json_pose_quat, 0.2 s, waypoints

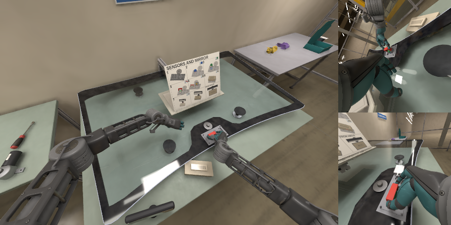R 597 -262 952, 53 32 -79, 54 -84 2, 34, tips 16 13 124, 14 79 125, 6 45 62, -10 43 56. L 623 -3 980, 42 -8 -90, 18 98 0, 51, tips 15 -14 124, 21 -79 125, 4 -80 126, -13 -80 122. Base. Camera 234 6 1654, 60 5 -80, 8 -100 0
{"right": {"position": [0.597, -0.262, 0.952], "rotation": [0.081, -0.906, -0.269, -0.317], "gripper": 0.034, "thumb": [0.016, 0.013, 0.124], "index": [0.014, 0.079, 0.125], "middle": [0.006, 0.045, 0.062], "ring": [-0.010, 0.043, 0.056]}, "left": {"position": [0.623, -0.003, 0.980], "rotation": [0.218, 0.085, 0.972, -0.021], "gripper": 0.051, "thumb": [0.015, -0.014, 0.124], "index": [0.021, -0.079, 0.125], "middle": [0.004, -0.080, 0.126], "ring": [-0.013, -0.080, 0.122]}, "base": [0.000, 0.000, 0.000]}

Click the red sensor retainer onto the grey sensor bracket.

{"right": {"position": [0.597, -0.262, 0.939], "rotation": [0.084, -0.906, -0.267, -0.317], "gripper": 0.018, "thumb": [0.015, 0.026, 0.123], "index": [0.016, 0.068, 0.124], "middle": [0.006, 0.044, 0.063], "ring": [-0.010, 0.042, 0.056]}}
